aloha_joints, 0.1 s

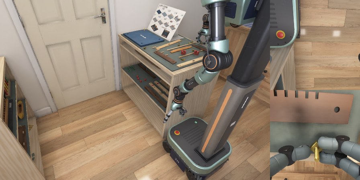R joints 24 19 56 17 -81 -15, 526 -404 834, 0 0 -100, 100 8 0, 9, tips 0 -14 129, 12 12 131, -12 11 131. L joints -32 4 66 0 -35 -89, 81 285 608, 0 6 -100, 3 100 6, 126, tips 0 75 145, 12 -74 147, -12 -74 147. Torso joints 857. Base. Camera -456 919 1480, 67 -40 -62, -51 -86 0
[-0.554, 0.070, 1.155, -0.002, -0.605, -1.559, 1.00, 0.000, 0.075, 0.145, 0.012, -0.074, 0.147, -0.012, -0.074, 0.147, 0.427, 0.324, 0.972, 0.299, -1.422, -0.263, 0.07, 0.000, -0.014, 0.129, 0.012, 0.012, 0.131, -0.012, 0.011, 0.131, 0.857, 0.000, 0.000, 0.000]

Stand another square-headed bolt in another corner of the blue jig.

[-0.554, 0.070, 1.155, -0.002, -0.605, -1.559, 1.00, 0.000, 0.075, 0.145, 0.012, -0.074, 0.147, -0.012, -0.074, 0.147, 0.420, 0.328, 1.000, 0.303, -1.442, -0.257, 0.00, 0.000, -0.011, 0.127, 0.012, 0.009, 0.129, -0.012, 0.008, 0.129, 0.858, 0.000, 0.000, 0.000]
